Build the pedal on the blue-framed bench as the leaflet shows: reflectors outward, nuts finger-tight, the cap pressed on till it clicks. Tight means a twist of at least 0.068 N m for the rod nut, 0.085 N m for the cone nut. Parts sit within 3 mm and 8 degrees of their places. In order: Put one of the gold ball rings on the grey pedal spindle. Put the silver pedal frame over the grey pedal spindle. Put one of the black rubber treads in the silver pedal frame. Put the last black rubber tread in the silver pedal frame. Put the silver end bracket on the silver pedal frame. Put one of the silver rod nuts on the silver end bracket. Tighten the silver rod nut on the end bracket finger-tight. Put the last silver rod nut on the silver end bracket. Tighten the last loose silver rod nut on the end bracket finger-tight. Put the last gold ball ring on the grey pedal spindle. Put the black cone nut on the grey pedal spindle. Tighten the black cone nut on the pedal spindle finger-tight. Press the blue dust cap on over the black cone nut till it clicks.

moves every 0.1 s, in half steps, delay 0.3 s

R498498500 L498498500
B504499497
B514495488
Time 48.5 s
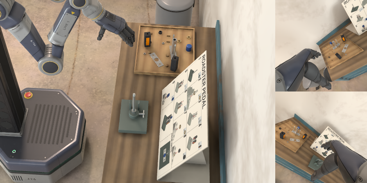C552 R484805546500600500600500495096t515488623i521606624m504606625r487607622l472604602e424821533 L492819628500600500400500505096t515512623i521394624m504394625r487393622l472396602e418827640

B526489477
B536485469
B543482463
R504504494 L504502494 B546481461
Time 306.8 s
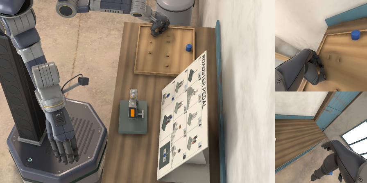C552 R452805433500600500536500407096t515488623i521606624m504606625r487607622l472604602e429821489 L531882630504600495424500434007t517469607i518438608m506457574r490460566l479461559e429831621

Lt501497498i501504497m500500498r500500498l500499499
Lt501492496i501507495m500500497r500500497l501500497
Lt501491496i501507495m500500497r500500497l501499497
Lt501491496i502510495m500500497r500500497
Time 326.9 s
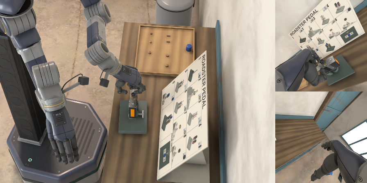C552 R453805433500600500536500407096t515488623i521606624m504606625r487607622l472604602e429821489 L498846512500600500400500500012t518471606i517432609m506456574r490460566l478461559e464816588

L489500487i501508497
L496498492
L506498498i501508497
L524500503
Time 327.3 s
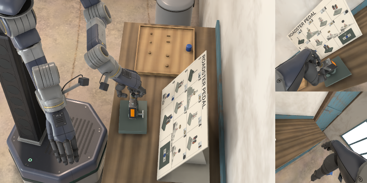C552 R452805432500600500536500407096t515488623i521606624m504606625r487607622l472604602e429821489 L498846508500600500400500501012t518471606i517432609m506456574r490460566l478461559e464814585

L538500508i500499500
L531500512i500497501
L513500513i499496501
L503500516i499498501e507502512
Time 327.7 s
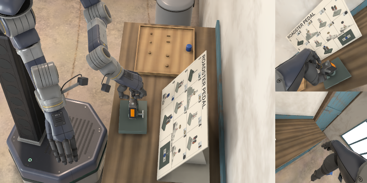C552 R452805433500600500536500407096t515488623i521606624m504606625r487607622l472604602e429821489 L501846508500600500400500501008t518471606i518439606m506456574r490460566l478461559e465813585

L499500520t498498500
L501500524t496498499
L506502528
L510502528t493497498
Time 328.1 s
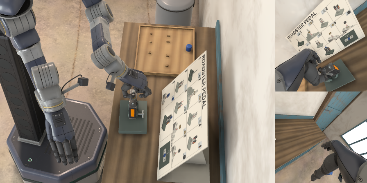C552 R452805432500600500536500407096t515488623i521606624m504606625r487607622l472604602e429821489 L504846509500600500400500502011t521472607i518435607m506456574r490460566l478461559e466813586

L511502525t493495497
L507500516t495495497
L490498507t499497498
L470498502t502501500
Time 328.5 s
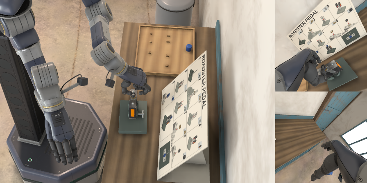C552 R452805433500600500536500407096t515488623i521606624m504606625r487607622l472604602e429821489 L504846513500600500400500502012t517473608i518435608m506456574r490460566l478461559e466815589

L458496498t503502501
L466496494
L483498491
L495500488
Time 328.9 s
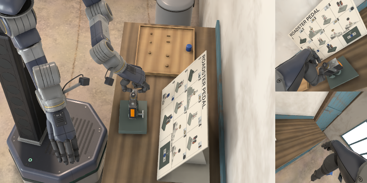C552 R453805433500600500536500407096t515488623i521606624m504606625r487607622l472604602e429821489 L501846514500600500400500501009t516470605i518435608m506456574r490460566l478461559e465816591

L497500484
L495500480
L493500478i501504499
L489500481i501506498
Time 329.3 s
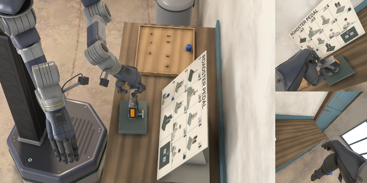C552 R453805433500600500536500407096t515488623i521606624m504606625r487607622l472604602e429821489 L498846513500600500400500500011t517471606i517433608m506456574r490460566l478461559e464816589

L487500487i501507498
L496500492i501508497
L508500500i501508497
L526498505
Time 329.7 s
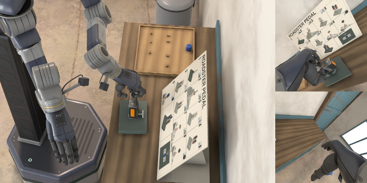C552 R452806432500600500536500407096t515488623i521606624m504606625r487607622l472604602e429821489 L498846508500600500400500501013t517471606i517431609m506456574r490460566l478461559e465814586

L536500506i500499501
L529502510i499497501
L513500513i499496501
L503498516
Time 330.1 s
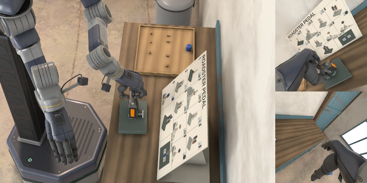C552 R452805433500600500536500407096t515488623i521606624m504606625r487607622l472604602e429821489 L501846508500600500400500501008t517471606i518439606m506456574r490460566l478461559e465813585

L501500520
L501500524t497498499
L506500528t495497499
L510502528
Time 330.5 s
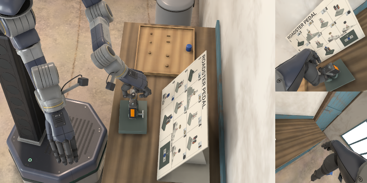C552 R452805432500600500536500407096t515488623i521606624m504606625r487607622l472604602e429821489 L504846509500600499400500502012t521473607i517435607m506456574r490460566l478461559e466814587

L511502525t493495497
L505500518t496495497
L492500504t499497498
L481498487t502500500
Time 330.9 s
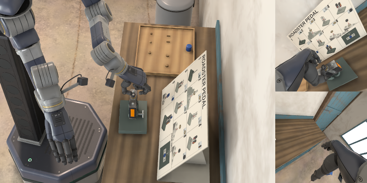C552 R452805433500600500536500407096t515488623i521606624m504606625r487607622l472604602e429821489 L504846513500600500400500502013t517473608i517435607m506456574r490460566l478461559e466815589

L477496477t503501501
L485496485t503502501
Lt503501501
L500500502
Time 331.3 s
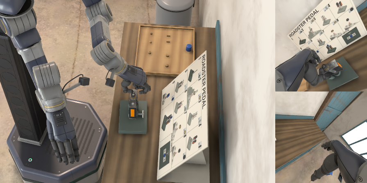C552 R453805433500600500536500407096t515488623i521606624m504606625r487607622l472604602e429821489 L502846512500600500400500501009t515470606i517435608m506456574r490460566l478461559e465815588

hold
hold
hold
L487500515
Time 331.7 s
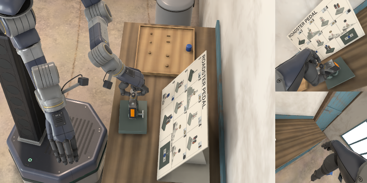C552 R452805433500600500536500407096t515488623i521606624m504606625r487607622l472604602e429821489 L501846511500600500400500501010t518471606i517435608m506456574r490460566l478461559e465815588

L477500525
L481500513
L488500497i500501500
L495498488
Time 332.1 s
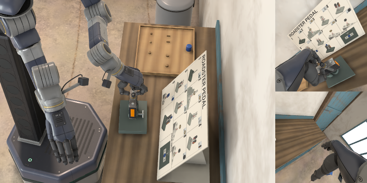C552 R452805433500600500536500407096t515488623i521606624m504606625r487607622l472604602e429821489 L499846513500600500400500501011t518471606i517435608m506456574r490460566l478461559e464817590

L497498484
L495498480
L491500480i501504499
L489498481i501506498
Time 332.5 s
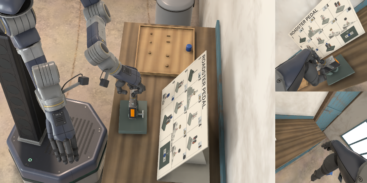C552 R452805433500600500536500407096t515488623i521606624m504606625r487607622l472604602e429821489 L498846513500600500400500500012t518471607i517433608m506456574r490460566l478461559e464816589

L489498485i501508498
L493498490i501509497
L502500496i502510496
L522500503
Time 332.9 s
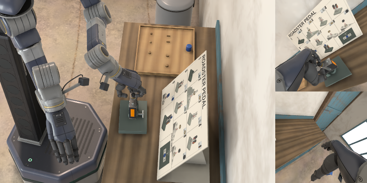C552 R453805433500600500536500407096t515488623i521606624m504606625r487607622l472604602e429821489 L498846508500600500400500501013t518471607i517430610m506456574r490460566l478461559e464814585

L536500506
L531500510i499497501e516494507
L515500513i499496502
L503498516
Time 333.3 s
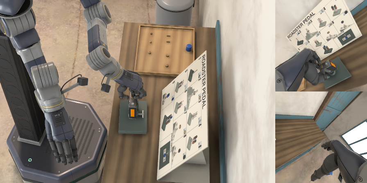C552 R452805433500600500536500407096t515488623i521606624m504606625r487607622l472604602e429821489 L501847508500600500400500501008t518471607i518440606m506456574r490460566l478461559e465813585

L499498520t498498499
L501500524t496498499i500499500
L503500526t494497498
L506502528
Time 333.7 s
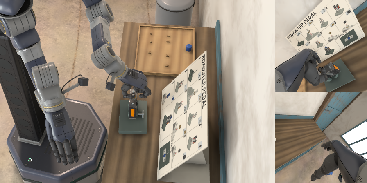C552 R452805432500600500536500407096t515488623i521606624m504606625r487607622l472604602e429821489 L504846510500600499400500502011t522473607i518436608m506456574r490460566l478461559e467814587

L508502530
L502504530t491496498
L495504524t488496497
L490504507t487495497
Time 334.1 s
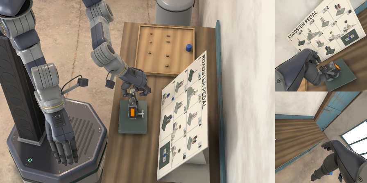C552 R452805432500600500536500407096t515488623i521606624m504606625r487607622l472604602e429821489 L504846511500600499400500502012t525473607i518435608m506456574r490460566l478461559e466815589

L487502489t489495497
L487498485t500500501
Lt505502502
hold
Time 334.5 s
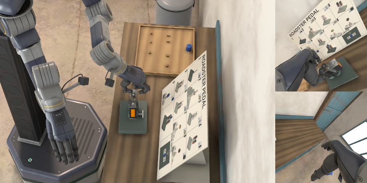C552 R453805434500600500536500407096t515488623i521606624m504606625r487607622l472604602e429821489 L502847513500600500400500501008t512468604i518435608m506456574r490460566l478461559e466815589

L498500502
L496500506
L489498515t501501500
L479498521
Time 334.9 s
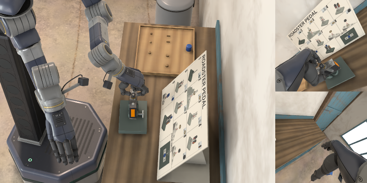C552 R452805433500600500536500407096t515488623i521606624m504606625r487607622l472604602e429821489 L501847511500600500400500501009t517470606i518435608m506456574r490460566l478461559e466815588

L480498509
L488500495
L493498488
L495498484
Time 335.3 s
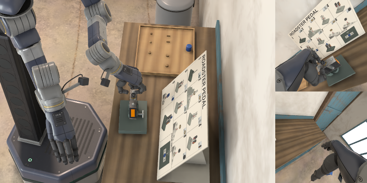C552 R452805433500600500536500407096t515488623i521606624m504606625r487607622l472604602e429821489 L498847514500600500400500501010t518471606i518435608m506456574r490460566l478461559e464816590

L495498480i501504499
L493498476
L489498477i501507498
L487500485i501508497
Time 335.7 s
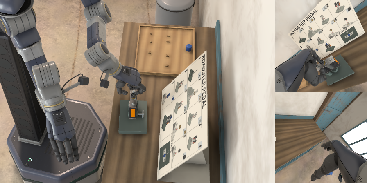C552 R453805433500600500536500407096t515488623i521606624m504606625r487607622l472604602e429821489 L498847512500600500400500500012t518471606i517431609m506456574r490460566l478461559e464816588

L494498492i501509496
L506498500i501507497
L519498515
L522500527i500498501
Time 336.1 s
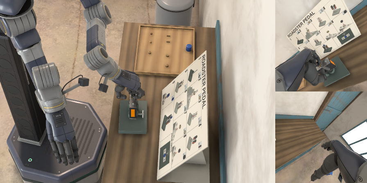C552 R452805432500600500536500407096t515488623i521606624m504606625r487607622l472604602e429821489 L497847507500600500400500501010t518471606i518437607m506456574r490460566l478461559e464813585

L513502525i499495502
L505502520
hold
hold
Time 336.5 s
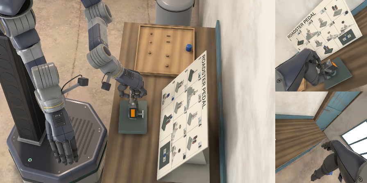C552 R452806432500600500536501407096t515488623i521606624m504606625r487607622l472604602e429821489 L501846509500600500400500502008t518471606i519439606m506456574r490460566l478461559e465814587

hold
hold
L500498498
hold
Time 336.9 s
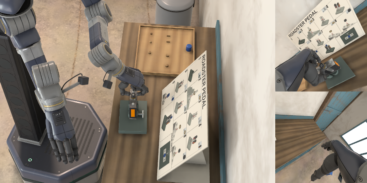C552 R452805433500600500536500407096t515488623i521606624m504606625r487607622l472604602e429821489 L501847511500600500400500501010t518471606i518435607m506456574r490460566l478461559e465815588

L498500502
L498500502
hold
hold
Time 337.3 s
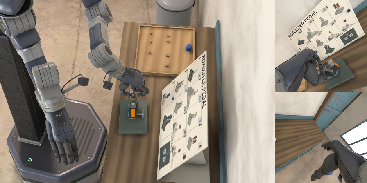C552 R452805433500600500536500407096t515488623i521606624m504606625r487607622l472604602e429821489 L501847510500600500400500501010t518471606i518435607m506456574r490460566l478461559e465814587

L500498504492514500500t500495500i501505500
L500498506486524501500
L498498508490516501500
Lt500502500i500505500
Li500502500
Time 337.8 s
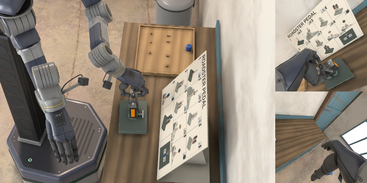C552 R452805433500600500536500407096t515488623i521606624m504606625r487607622l472604602e429821489 L501847510500600498400500506009t518470606i518436608m506456574r490460566l478461559e465816589

Lt500494496i501507496m500500499r500500499l501500499
Lt502484492i503513491m500500497r500500497l501500497
Lt502478488i504518487
L498498502t502480489i504519487m500500497r500500497
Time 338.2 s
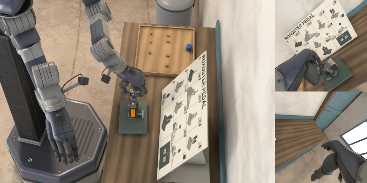C552 R452805433500600500536500407096t515488623i521606624m504606625r487607622l472604602e429821489 L501847511499600493401500513006t518470606i518441608m506456574r490460566l478461559e465818593

Lt503478488i505521486m500500497r500500497l501500498
Lm500500497l501499498
Lt502478487m500500497r500500497l500499498
Li505521485m500500497r500500497l500500498
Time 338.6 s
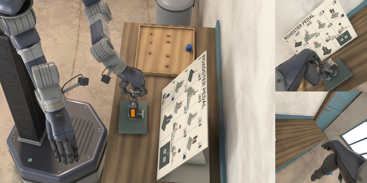C552 R452805433500600500536500407096t515488623i521606624m504606625r487607622l472604602e429821489 L501847511499600493401500513003t518467606i519441608m507456571r490460563l479461557e465818593

L498500502500502500500
L500500502500514500500m500500497r500499497l500499498
L500500502500526500500
L500500502498532500500
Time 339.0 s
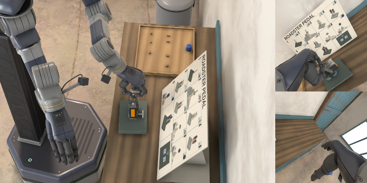C552 R452805433500600500536500407096t515488623i521606624m504606625r487607622l472604602e429821489 L501846511499600493401500513003t518467607i518441608m507456567r490460559l479460554e465818593

L500500500498532500500m500499498r500499499l500499499
L500500500500532498500
L500500500500532498500
L500502500500530500500t501478486r500498499e509502520
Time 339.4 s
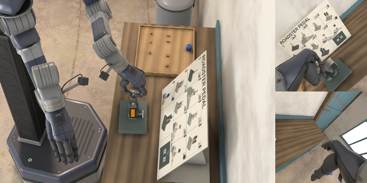C552 R452805433500600500536500407096t515488623i521606624m504606625r487607622l472604602e429821489 L501846511498600493404500529003t519467607i518442608m507456564r490459557l478459552e465819597

L500502500500530500500
L498500500500528500500
L498502500500528500500
L498502500500528500500
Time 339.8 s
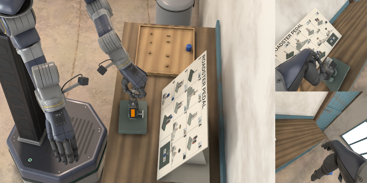C552 R452805433500600500536500407096t515488623i521606624m504606625r487607622l472604602e429821489 L502846511496600494415500553004t519467607i518442608m507455563r490458556l478458551e466820602

L498502498500528500500
L496502498500530500500
L496502498500528500500
L496502500500516500500
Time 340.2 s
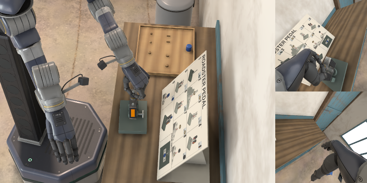C552 R452805433500600500536500407096t515488623i521606624m504606625r487607622l472604602e429821489 L502846511495600495426500567004t522467607i518441609m507455563r490457556l478458551e467820604

hold
Lt496478485i505522483
L496502500500502500500
hold
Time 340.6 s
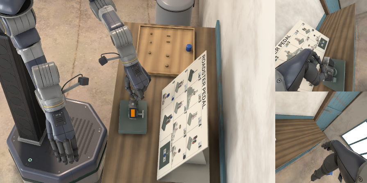C552 R452805433500600500536500407096t515488623i521606624m504606625r487607622l472604602e429821489 L502846510494600495438500579004t523467607i518441609m507455563r490457556l478458551e468820605

Lt497482489i504517488
Lt498494497i501507497
Lt500501500i500499500
Lt501502500i500498500
Lt501504500i500496500
Lt500505502i499496500
Lt497503500i499495500m500501505r500502504l501502502
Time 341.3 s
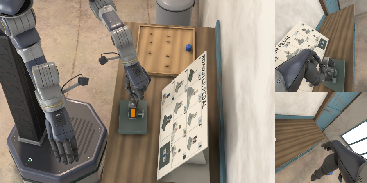C552 R452805433500600500536500407096t515488623i521606624m504606625r487607622l472604602e429821489 L502846510494600495439500579005t522468607i518441609m507455563r490457556l478458551e468820605

Lt496500499i499497499m500501506l500501502
Li500499499m500500506r500502507l500502505
Lt498499499m500500506r500500504
Lm500500505r500500504
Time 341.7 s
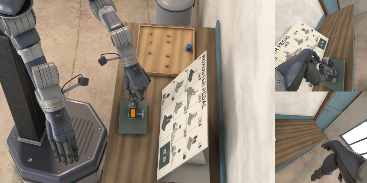C552 R452805433500600500536500407096t515488623i521606624m504606625r487607622l472604602e429821489 L502847510494600496439500579012t522473608i517436609m507455564r490457557l478459552e468820605

Lt499499500l500500502
L498498502500494500500m500500502r500500502
L498498504500462500500r500500502l501500502
L498498504500434500500
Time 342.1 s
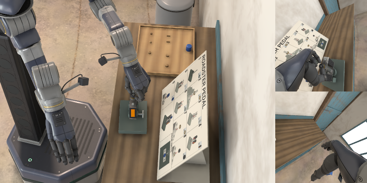C552 R452805433500600500536500407096t515488623i521606624m504606625r487607622l472604602e429821489 L502847510494600496439500579011t518472606i517435608m507456572r490459563l478461556e468820605

L496498502498450498500r500501501
L498498502l500500501
hold
L500498502500500500500
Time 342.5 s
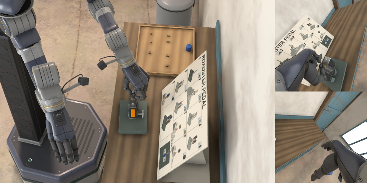C552 R452805433500600500536500407096t515488623i521606624m504606625r487607622l472604602e429821489 L501847510496600494418500557010t518471607i517435608m507456574r490459566l479461559e466820602

L498498502500496500500
L498500504500482500500
L498500504500470500500
L498498502500478500500
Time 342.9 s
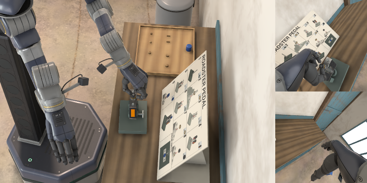C552 R452805433500600500536500407096t515488623i521606624m504606625r487607622l472604602e429821489 L502847510497600493415501553010t518471607i517435608m507456574r490460566l479461559e465820601

L498498502500492500500
hold
hold
hold
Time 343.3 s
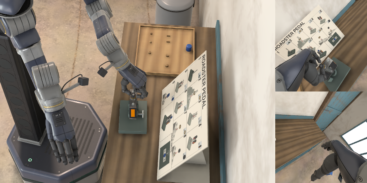C552 R452805433500600500536500407096t515488623i521606624m504606625r487607622l472604602e429821489 L502847510497600493408500540010t518471607i517435608m507456574r490460566l479461559e465820599

hold
L498500504
L496500506
hold
hold
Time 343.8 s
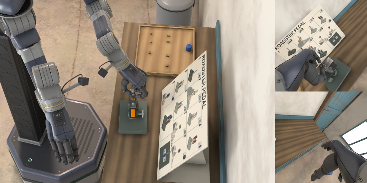C552 R452805433500600500536500407096t515488623i521606624m504606625r487607622l472604602e429821489 L502847511497600493408500539010t518471607i517435608m507456574r490460566l479461559e465820599

hold
Lt500496500i501504500
Lt500495500i501505500
Li501505500
Li500505500
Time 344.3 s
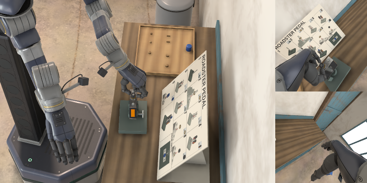C552 R452805433500600500536500407096t515488623i521606624m504606625r487607622l472604602e429821489 L501847511497600493408500539010t518471607i517435608m507456574r490460566l479461559e465820600

Lt500499498i500504498
Lt501491494i502511493m500500498r500499498l500500498
Lt502482489i504517488m500500497r500500497
Lt502480488i504519487m500500497l501500497
Lt503479487i505521486m500500497r500500497
Lm500500497r500500497l501499498
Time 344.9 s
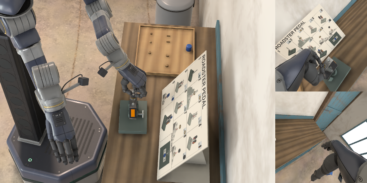C552 R452805433500600500536500407096t515488623i521606624m504606625r487607622l472604602e429821489 L502847511497600493408500539003t518467606i518441607m507456573r490460565l479461558e465820599

Lt502479487m500500497l500500498
L498498502m500500497r499500497l500500498
hold
Lm500500497r500499497l500499498
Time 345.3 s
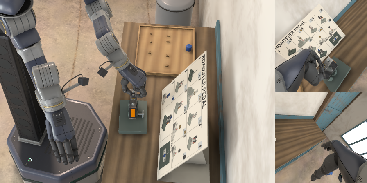C552 R452805433500600500536500407096t515488623i521606624m504606625r487607622l472604602e429821489 L501847511497600493408500539003t518466606i518441608m507456569r491460562l479460556e465820599

hold
Lm500500497r500499498l500499498
L498498502500502500500
L498498502500512500500
